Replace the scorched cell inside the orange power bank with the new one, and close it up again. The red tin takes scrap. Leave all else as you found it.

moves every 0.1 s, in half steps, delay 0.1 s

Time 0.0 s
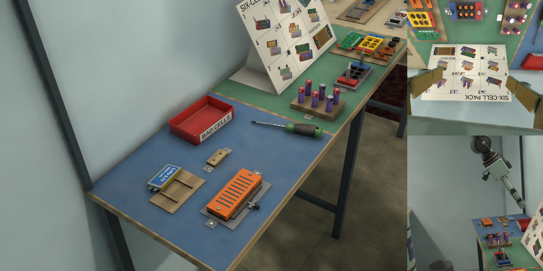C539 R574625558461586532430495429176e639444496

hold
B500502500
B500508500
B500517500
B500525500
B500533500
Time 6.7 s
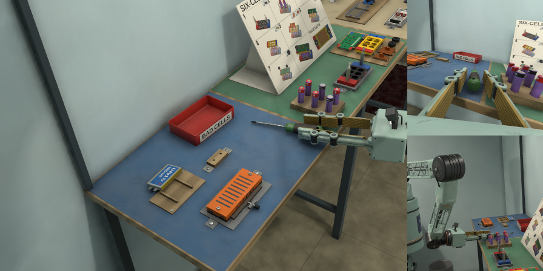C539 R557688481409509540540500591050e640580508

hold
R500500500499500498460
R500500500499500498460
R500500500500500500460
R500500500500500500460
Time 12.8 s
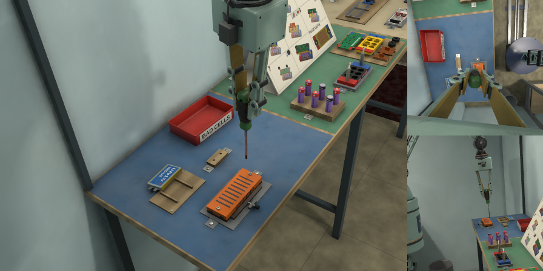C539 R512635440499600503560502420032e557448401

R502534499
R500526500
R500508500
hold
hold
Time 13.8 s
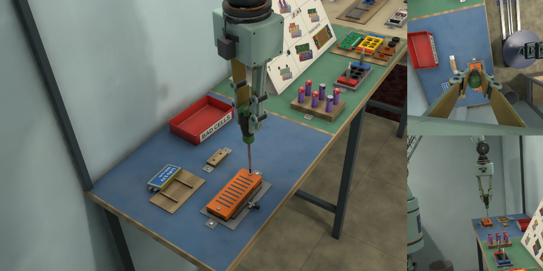C539 R513644439500600500556500417032e551453406

R500508500
hold
hold
R501508502500466500500
R501508502500432500500
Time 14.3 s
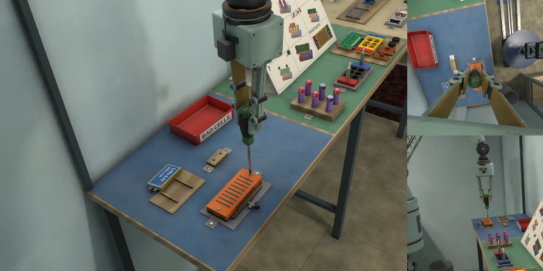C539 R512644439500600500558500419032e551453407

R501506502500420500500
R499506498502418499500
R500506500502418499500
R500506500502420499500
R501506502500420500500
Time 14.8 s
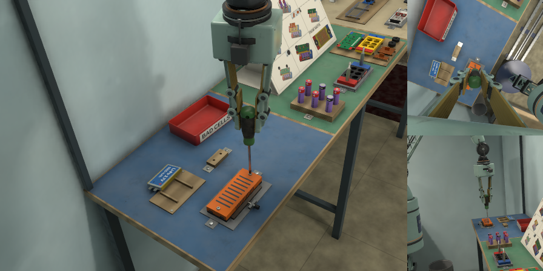C539 R512644439500600500598500481032e551453407

R499506503500418500500
R498506501502418499500
R497506499502418499500
R501506497503418501500
R502506499501420502500
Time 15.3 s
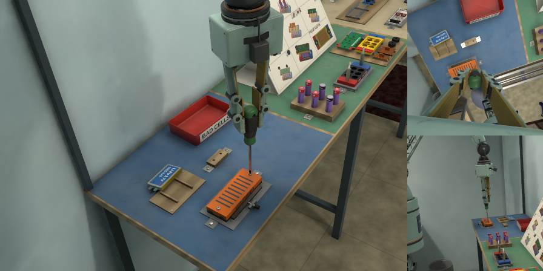C539 R512644439501600500584499554032e551453406

R500506500500420500500
R499506503499418498500
R499506503499418498500
R500506500500418500500
R502506499501420502500
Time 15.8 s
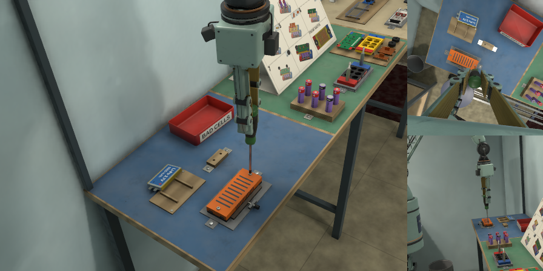C539 R512644440500600499523501597032e551453407

R501506497503420501500
R499506498502418499500
R501506502500418500500
R501506502500418500500
R498506501500418500500
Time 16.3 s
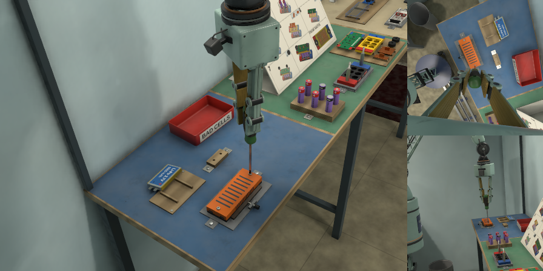C539 R512644439500600499449501586032e551453407

R497506499502418499500
R497506499502418499500
R504506498502420504500
R504506498502420504500
R502506499501418502500
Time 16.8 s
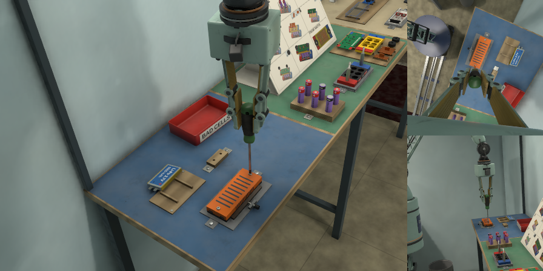C539 R512644439500600500404500527032e551453406

R496506502499418498500
R501506502500418500500
R502506499501418502500
R502506499501422502500
R500506500500446500500
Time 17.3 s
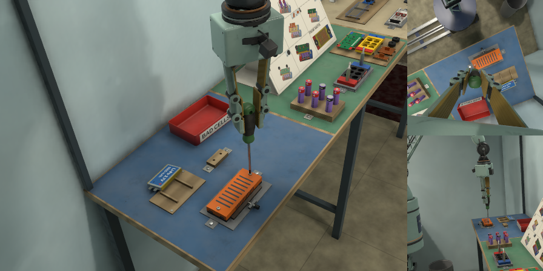C539 R513644439499600500412500452032e551453406

R498506501499478498500
hold
hold
R500498500
R500490500500506500500
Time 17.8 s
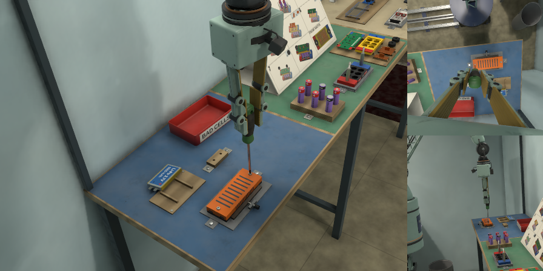C539 R512644439500600500421500438032e551453406

R500488500500534500500
R498492501500564500500
R498498501500578500500
R500500500500580500500
R500500500500580500500
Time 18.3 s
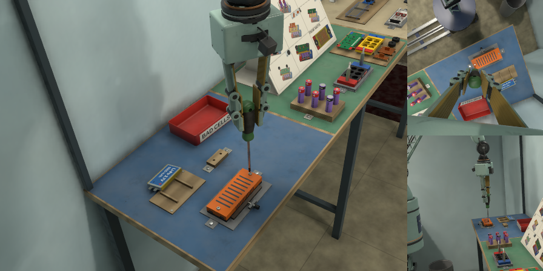C539 R512642439500600500402500482032e552452406

R501500502500580500500
R500500500500580500500
R500500500500580500500
R500500500500580500500
R501498502500580500500
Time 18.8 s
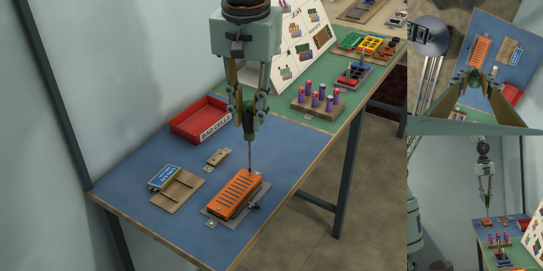C539 R512642439500600500416500555032e552452406

R500498500500580500500
R500500500500580500500
R500500500500580500500
R502500499500582500500
R502500499500582500500
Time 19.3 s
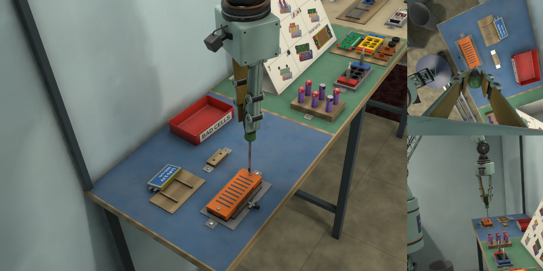C539 R512642440500600500478500597032e552452406

R500500500500580500500
R500500500500580500500
R500500500500580500500
R500500500500580500500
R500498500500580500500
